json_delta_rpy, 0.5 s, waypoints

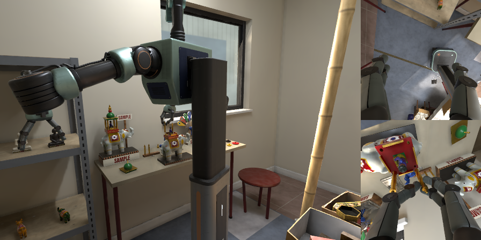R 429 -330 281, 37 6 -93, 49 84 25, 0, tips 0 -9 145, 12 12 148, -12 5 145. L 406 448 339, 1 0 -100, 0 -100 0, 126, tips 0 75 145, 12 -74 147, -12 -74 147. Base. Camera -504 744 550, 59 -79 -17, -81 -59 -2

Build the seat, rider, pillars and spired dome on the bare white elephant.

{"right": {"position": {"x": -0.5, "y": -0.7, "z": -6.3}, "rotation": {"roll": 1.9, "pitch": 1.1, "yaw": 0.1}, "thumb": {"thumb_x": 0.0, "thumb_y": 3.0, "thumb_z": -1.0}, "index": {"index_x": 0.0, "index_y": -6.8, "index_z": -2.0}, "middle": {"middle_x": 0.0, "middle_y": -1.0, "middle_z": -1.0}}, "left": {"position": {"x": 0.1, "y": 0.1, "z": -0.2}}, "base": {"forward": 0.0, "left": 0.2, "turn_left": 0.0}}
